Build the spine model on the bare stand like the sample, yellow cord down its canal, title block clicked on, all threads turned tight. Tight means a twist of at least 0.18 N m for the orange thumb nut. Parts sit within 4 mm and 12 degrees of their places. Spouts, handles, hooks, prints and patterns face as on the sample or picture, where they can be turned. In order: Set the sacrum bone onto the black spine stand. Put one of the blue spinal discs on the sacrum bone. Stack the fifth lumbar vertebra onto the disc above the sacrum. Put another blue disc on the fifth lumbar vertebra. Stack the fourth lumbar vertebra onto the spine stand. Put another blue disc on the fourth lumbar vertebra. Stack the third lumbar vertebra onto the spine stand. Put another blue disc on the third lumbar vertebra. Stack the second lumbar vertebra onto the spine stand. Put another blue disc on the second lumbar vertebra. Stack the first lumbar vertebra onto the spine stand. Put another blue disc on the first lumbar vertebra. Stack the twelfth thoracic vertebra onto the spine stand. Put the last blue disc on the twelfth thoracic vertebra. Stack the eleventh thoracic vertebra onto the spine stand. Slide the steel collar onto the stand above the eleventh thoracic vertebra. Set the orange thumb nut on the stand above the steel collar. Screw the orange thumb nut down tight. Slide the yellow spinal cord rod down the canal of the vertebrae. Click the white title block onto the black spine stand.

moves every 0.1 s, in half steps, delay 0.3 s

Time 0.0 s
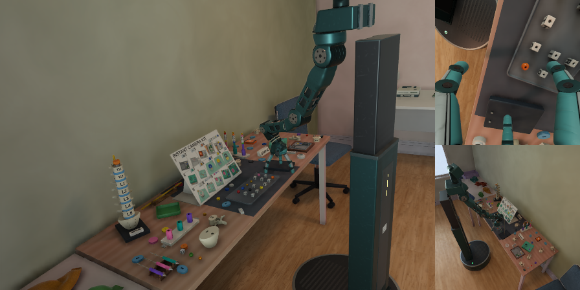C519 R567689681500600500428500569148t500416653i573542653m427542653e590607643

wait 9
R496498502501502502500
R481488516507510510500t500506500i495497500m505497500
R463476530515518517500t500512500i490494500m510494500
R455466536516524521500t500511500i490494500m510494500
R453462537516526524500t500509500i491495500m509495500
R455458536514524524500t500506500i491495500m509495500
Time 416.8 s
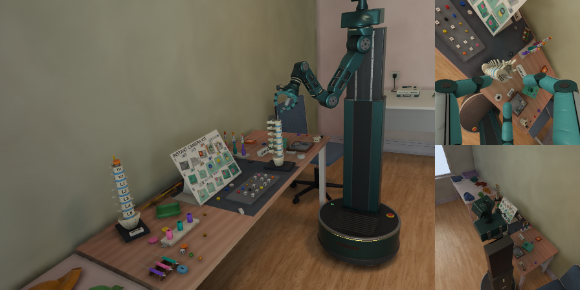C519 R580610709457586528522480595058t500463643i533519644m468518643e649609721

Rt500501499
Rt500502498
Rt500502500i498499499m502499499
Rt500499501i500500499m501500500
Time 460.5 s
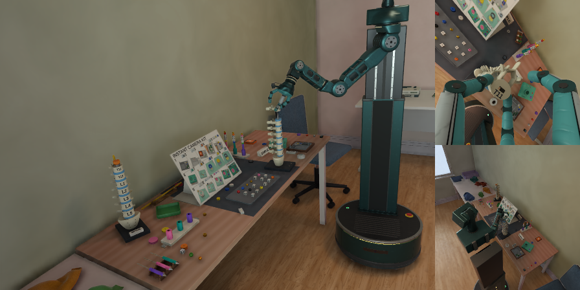C519 R573609716454584530526480595056t500462652i543525652m481511654e660593718

R500502500
hold
hold
R502510500502500502500
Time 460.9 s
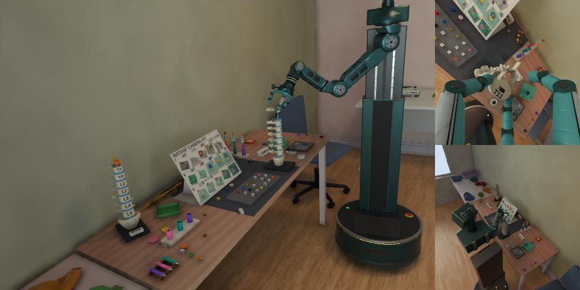C519 R573610716454584530526481595056t500462652i543525652m481511654e660594717

R502520500
R500524500502500502500
R498518500
R500510498
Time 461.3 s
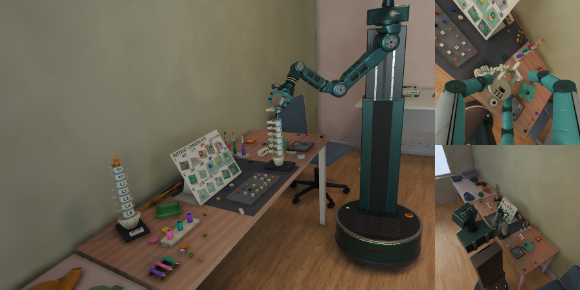C519 R573611716454583530526480595056t500462652i543525652m481511654e661594717

R502504498
R500504500
hold
R500502502
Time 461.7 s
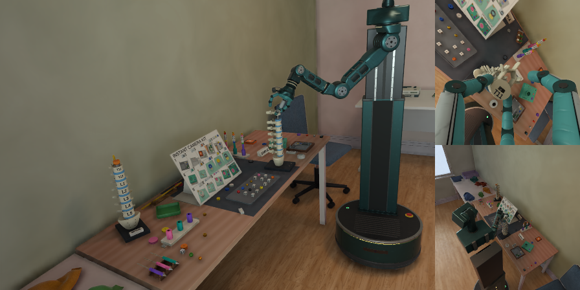C519 R573614716453583531526479594056t500462652i543525652m481511654e662596717

R504502500
R502506500
R500508500
hold
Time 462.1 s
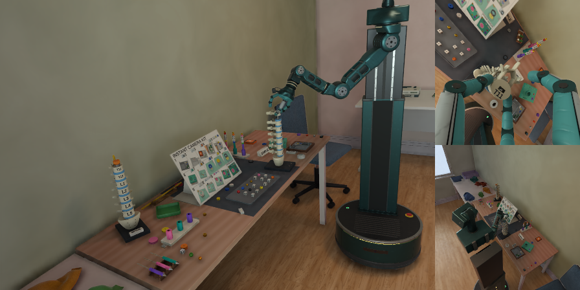C519 R573615716453583531526480594056t500462652i543525652m481511654e663596717

R500502500
hold
hold
R500508500
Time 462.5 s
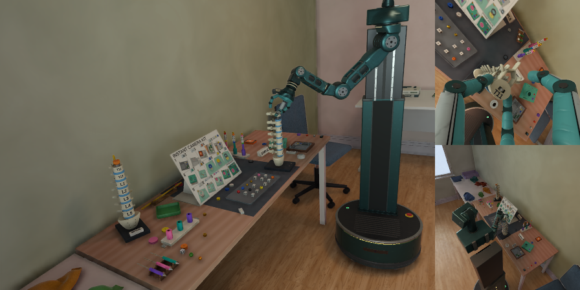C519 R574616716453583531526480594056t500462652i543525652m481511654e663597717

R500514500
R500518500500500498500
R500512500
R500506500
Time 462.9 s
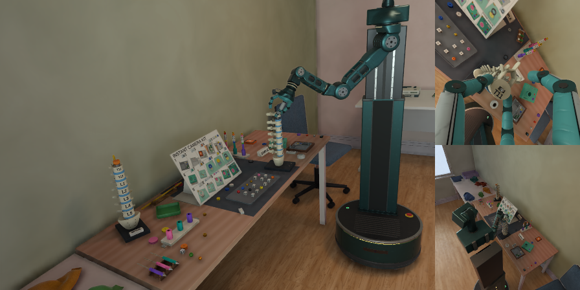C519 R574618716453583531526479594056t500462652i543525652m481511654e663597717

hold
R500500500
hold
Rt500501500m502499499
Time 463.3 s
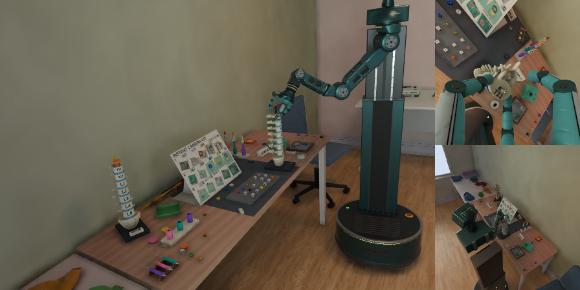C519 R573620716454583531526479594056t500462652i543525652m481511654e664598717

Rm501500500
R500498500t500499500m500500501
Ri501501500m499500500
Rt500499500i502501500
Rt500498500i503502500m499501500
Rt500494500i504502500m492505501
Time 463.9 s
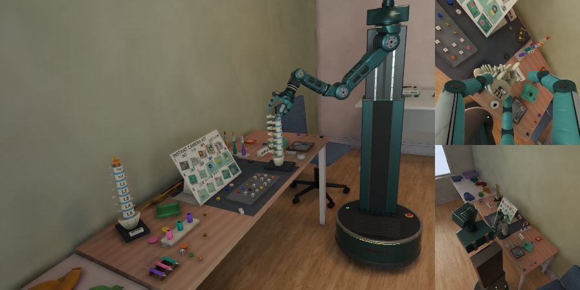C519 R573620716454583531526479594059t500461653i543525652m479512655e664598717

Ri502501500
Rt500494500i499500500m489506500
Rt500495500i498499500m488507499
Rt500496500m488507498
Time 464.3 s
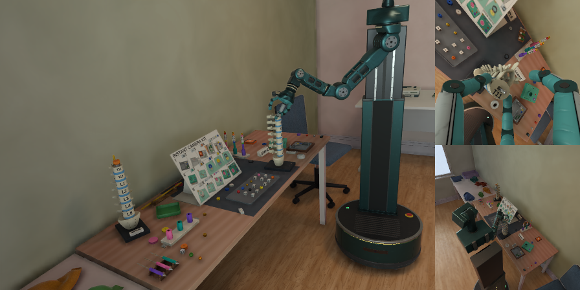C519 R573620716454583531526479594065t500458653i546526653m477513655e664598717

Rt500497500m490506498
Rm493504498
hold
hold
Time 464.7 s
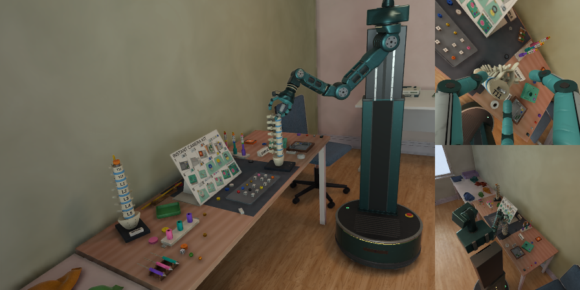C519 R573620716454583531526479594079t500451653i545526653m463521654e664598717

Rt500499500m498501500
hold
R500498500
R500496500
R500492500
R502490500
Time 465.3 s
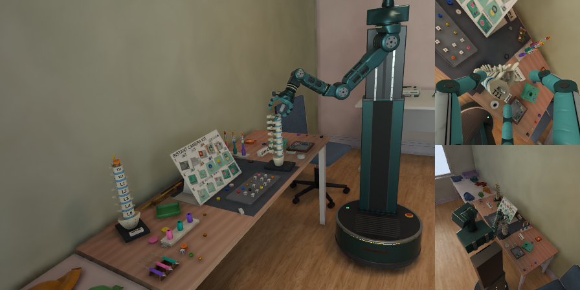C519 R573620716454583531526479594086t500449653i545526653m456525653e664598717

R502482500
R500476500
R500468500
R500466500
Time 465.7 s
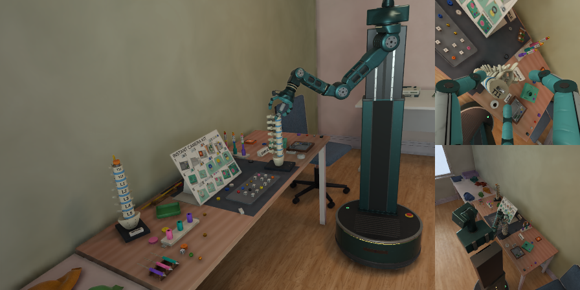C519 R574618716454583531526479594086t500449653i545526653m456526653e663597717

R500476500
hold
hold
R500466496t500503500i498499500m502499500
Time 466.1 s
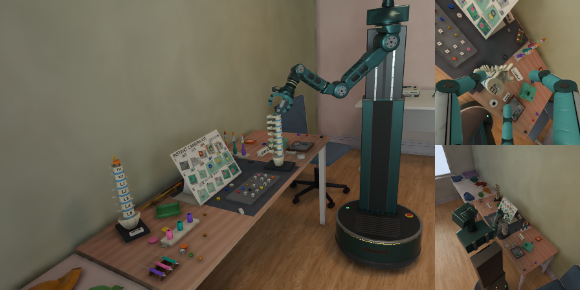C519 R574613716454583531526479594086t500449653i545526653m456526653e661595717

R500434486500496500500t500508498i493496499m507496498
R505424455500488500500t500512493i490494494m510494493
R512438424500482500500t500512490i490494491m510494490
R515450402502478500500t500511487i490494486m510494486
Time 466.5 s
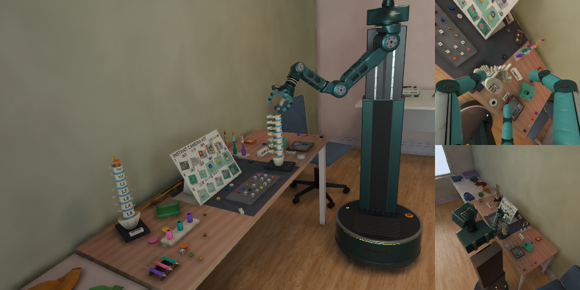C519 R574609716454583531526479594086t500449653i544526653m456526653e660594717

R517458396502476500500t500509494i496497499m504498499
R516466404502476500500t500509498i487493496m512493496
R513470420502480500500t500497502i498499496m502499496
R509482455t500496499i500500494
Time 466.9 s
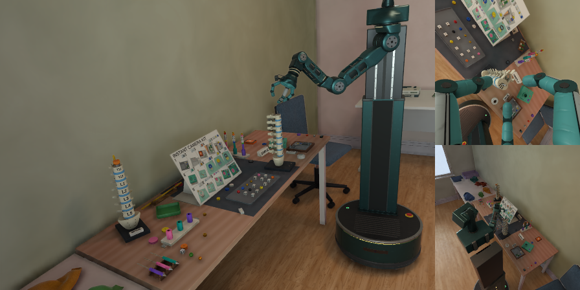C519 R575596702450583526515479597055t500464642i532518643m469518642e656587711

R502492486500496500500t500497496i504502496
Rt500501496
R500502502
hold
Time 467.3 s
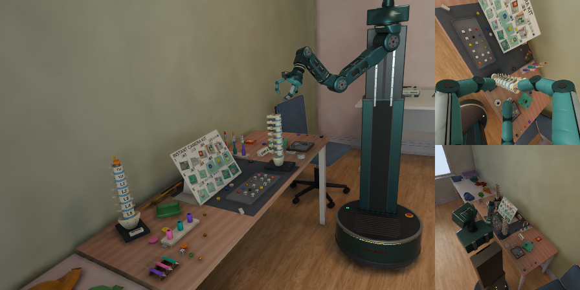C519 R578590686447583520502477597045t500467641i526515638m475515637e655584703

B503500497
B510500491
B518500483
B525499475
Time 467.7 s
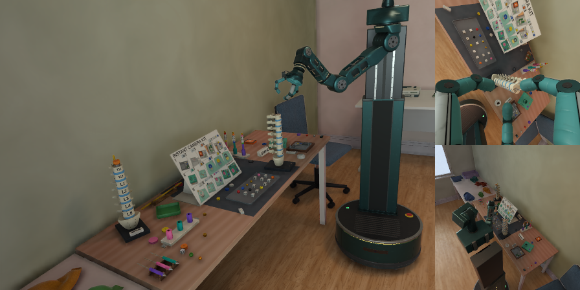C519 R578590686447583520501478597047t500468637i528516636m473516636e655584703

R493504495 B532499467
R496502499 B539499462
B545498457
B551498450
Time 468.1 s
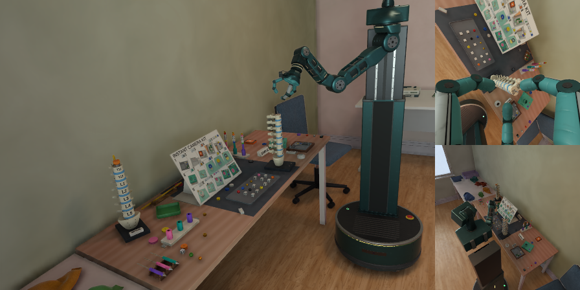C519 R574589687448583522506478597047t500468637i528516636m473516636e651584700

R498502499 B556497445
B561497441
R496502499 B565496436
B568496433
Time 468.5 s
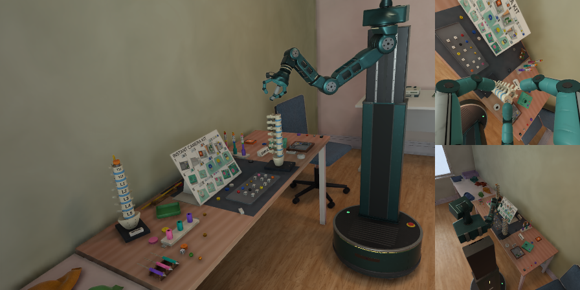C519 R560589692451583528518478596047t500468637i528516636m473516636e638584695

B572495430
B574495428
R498502501 B575495427
R498502501 B575495427
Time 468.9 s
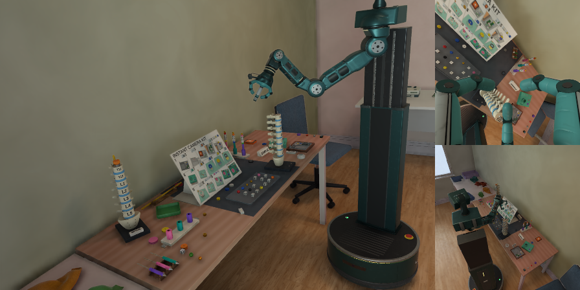C519 R541590701457583537535478591047t500468637i528516636m473516636e619584691

B576494427
B576494427
B574495429
B572495432
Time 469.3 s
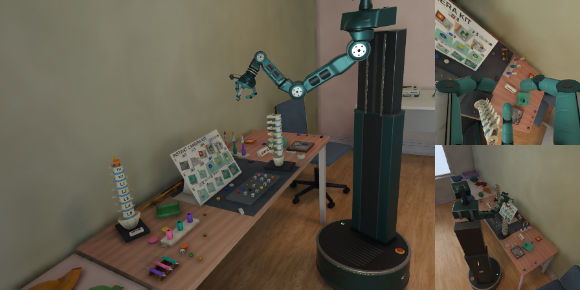C519 R521590716466583545553478582047t500468637i528516636m473516636e595584689

B568495435
B565495438
B560496443
B556496448
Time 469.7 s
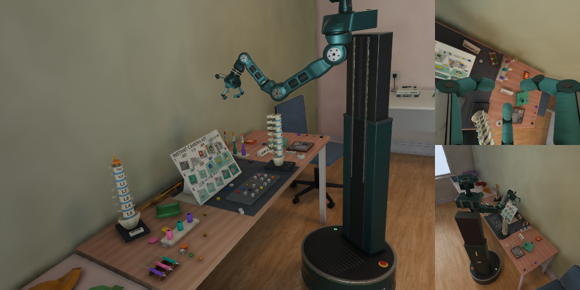C519 R505590734476583551569478569047t500468637i528516636m473516636e572584693

B551497452
B545497458
B538498464
R503498499 B531498472
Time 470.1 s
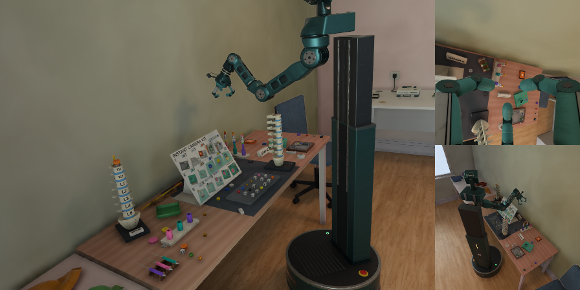C519 R496590753485583554580478556047t500468637i528516636m473516636e554584700

B525499479
B517499486
R501498496 B510499493
hold
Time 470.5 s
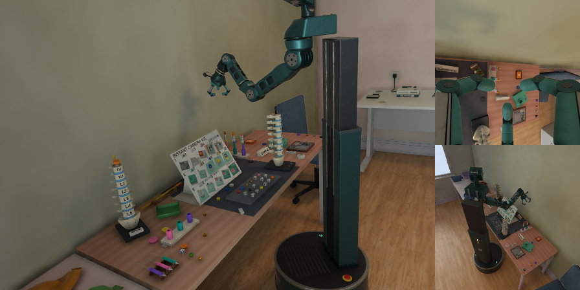C519 R491590765492583556586477546047t500468637i528516636m473516636e543584706

hold
hold
hold
hold
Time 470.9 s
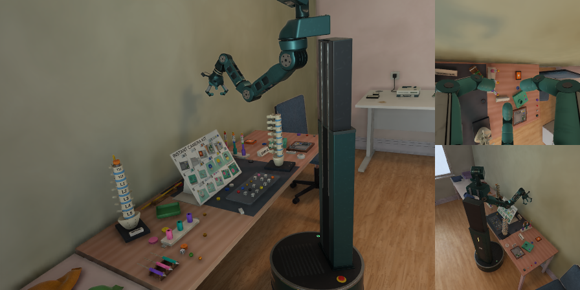C519 R488590767493583556587478544047t500468637i528516636m473516636e539584707

hold
hold
hold
hold
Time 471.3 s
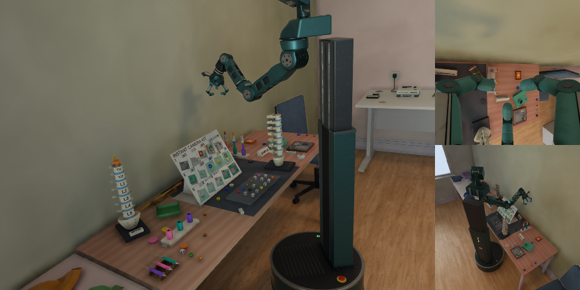C519 R489590767493583556587478544047t500468637i528516636m473516636e540584707

R500502500 B500500500
R500510500e500510500
R500522500e500522500
R500534500e500536500
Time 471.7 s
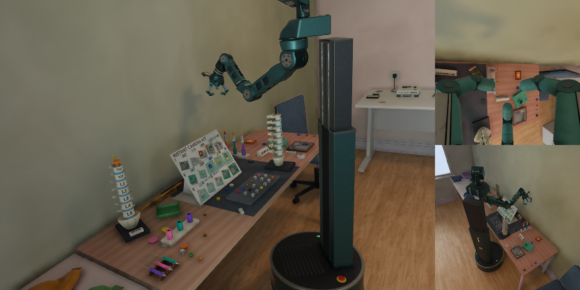C519 R489590768493583556587478544047t500468637i528516636m473516636e540584707

R500544500e500544500
R500556500e503552497
R500554500e503550497
R500544500e500544500
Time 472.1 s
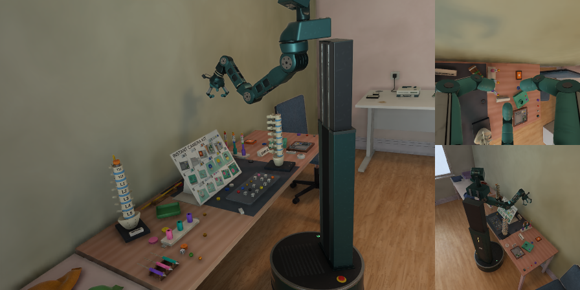C519 R489594768493583556587478544047t500468637i528516636m473516636e540588707

R500542500e500544500
R501544498e500544500
R500540500e500542500
R500542500e500542500
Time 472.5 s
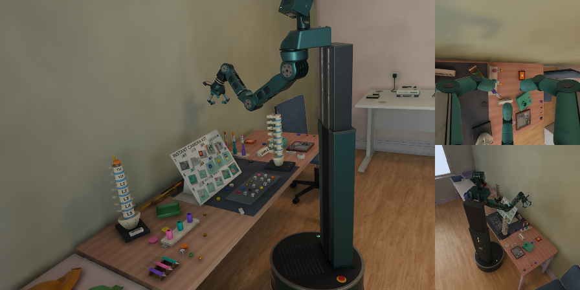C519 R489605768493583556587478544047t500468637i528516636m473516636e540598707

R500540500e500540500
R501540498e500540500
R500540500e500540500
R500540500e500542500
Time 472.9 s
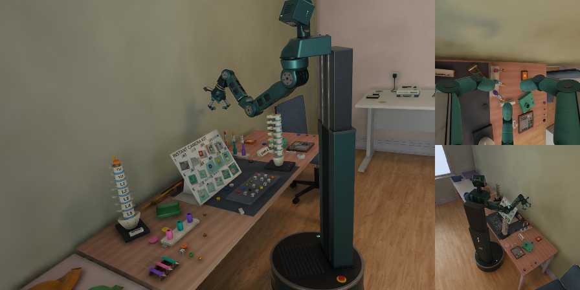C519 R489614768493583556587478544047t500468637i528516636m473516636e540607707

R500542500e500542500
R500540500e500540500
R500534500e497536501
R500520500e496528505
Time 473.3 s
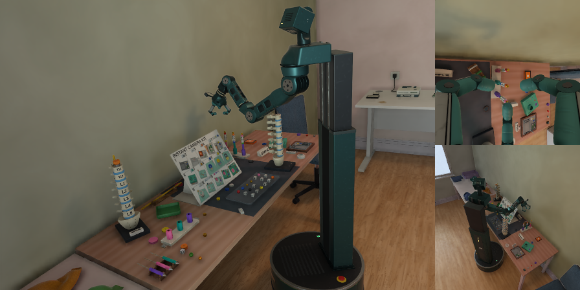C519 R489622768493583556587478544047t500468637i528516636m473516636e540616707

hold
hold
hold
hold
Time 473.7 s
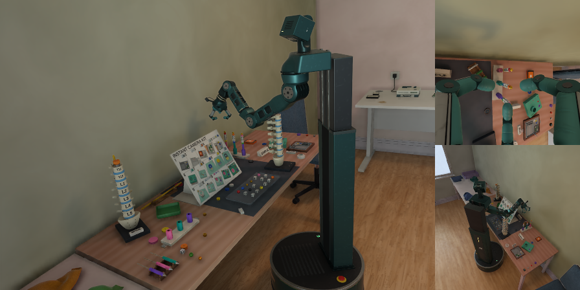C519 R489629768493583556587478544047t500468637i528516636m473516636e540623707

hold
R495518492492512503500t500503500i497498500m503498500
R491534486483526506500t500504500i496498500m504498500
R489542483478532507500i496498500
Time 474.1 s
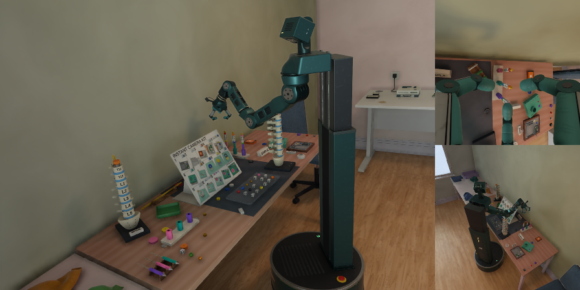C519 R489629768493583556587478544047t500468637i528516636m473516636e540623707

R489538483480532507500i499500500m501500500
R489540483480530507500t500504498i497498498m504498498
R489540483480530507500t500502500i499499500m501500500
R489546483480532507500t500502499i497498499m503498499
